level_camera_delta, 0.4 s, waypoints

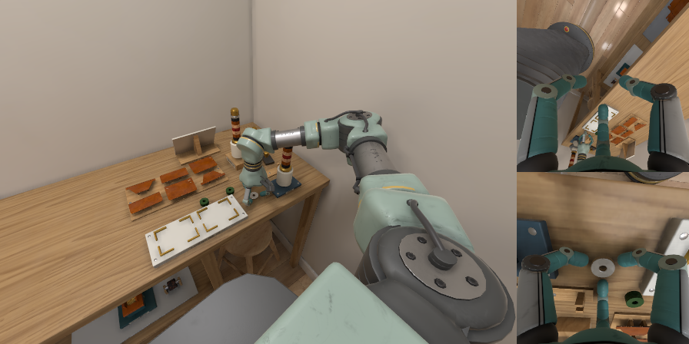R -16 556 482, 0 100 0, -99 0 -15, 46, tips 0 -31 133, 27 16 133, -27 15 132. L -378 255 -63, 0 100 0, -99 0 -15, 55, tips 0 36 146, 31 -18 146, -31 -17 146. Base. Head -39 42. Camera 556, 0 67 74, 100 0 0

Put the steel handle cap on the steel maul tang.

R501502499500500500490t500506500i495497500m505497500 L500500500500500500499t500500500i500500500m500500500 B500500500
